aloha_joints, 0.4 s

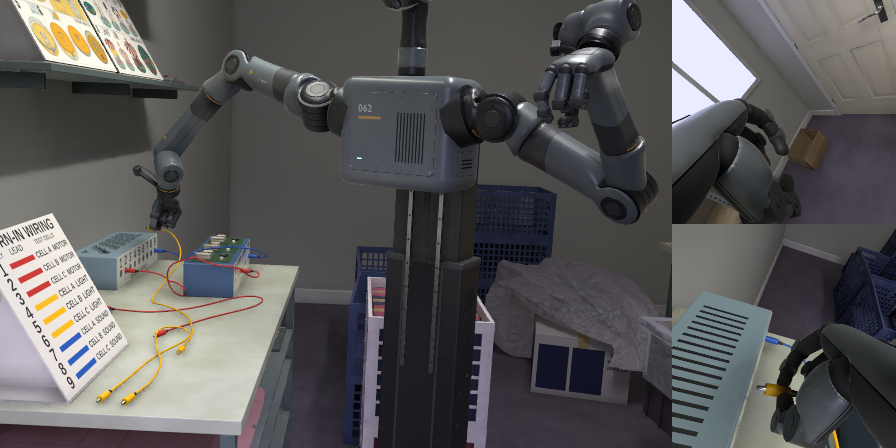R joints 52 117 -129 74 -75 33 -46, 90 -794 944, 26 -24 -94, -92 -37 -16, 0, tips 17 34 107, 25 54 109, 6 45 64, -14 43 56. L joints -7 57 57 136 81 -99 13, 392 440 1299, 20 -2 -98, -97 10 -20, 10, tips 18 -28 107, 26 -65 109, 6 -44 75, -13 -40 67. Torso joints 769. Base. Camera 1471 771 1307, -82 -55 -16, -56 82 4
[-0.127, 0.993, 0.987, 2.374, 1.416, -1.724, 0.221, 0.11, 0.018, -0.028, 0.107, 0.026, -0.065, 0.109, 0.006, -0.044, 0.075, -0.013, -0.040, 0.067, 0.911, 2.044, -2.260, 1.298, -1.317, 0.577, -0.807, 0.00, 0.017, 0.034, 0.107, 0.025, 0.054, 0.109, 0.006, 0.045, 0.064, -0.014, 0.043, 0.056, 0.769, 0.000, 0.000, 0.000]

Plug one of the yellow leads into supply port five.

[-0.129, 0.990, 0.987, 2.380, 1.414, -1.724, 0.223, 0.11, 0.017, -0.028, 0.107, 0.025, -0.065, 0.108, 0.006, -0.044, 0.074, -0.013, -0.040, 0.066, 0.821, 1.863, -2.251, 1.335, -1.398, 0.525, -0.471, 0.00, 0.019, 0.039, 0.105, 0.024, 0.048, 0.105, 0.006, 0.045, 0.063, -0.013, 0.043, 0.056, 0.770, 0.000, 0.000, 0.000]
